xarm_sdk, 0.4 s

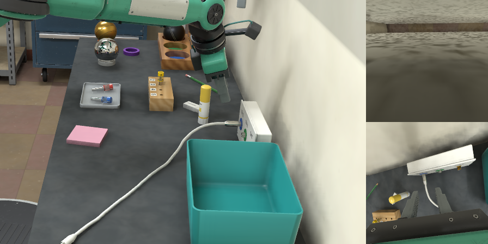R 665 -216 952, 28 33 -90, 18 -94 -29, 36. L 684 76 1086, 0 0 -100, 0 -100 0, 110. Camera 680 -1400 1424, -7 90 -43, 99 11 7
right.set_servo_cartesian([665.2, -216.5, 952.1, -162.0, -18.6, 4.8])
right.set_gripper_position(276)
left.set_servo_cartesian([683.9, 76.2, 1086.0, -179.9, 0.1, 0.1])
left.set_gripper_position(850)

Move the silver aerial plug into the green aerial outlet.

right.set_servo_cartesian([676.6, -201.3, 931.0, -161.5, -19.2, 4.6])
left.set_servo_cartesian([683.6, 76.4, 1086.0, -179.9, 0.1, 0.1])
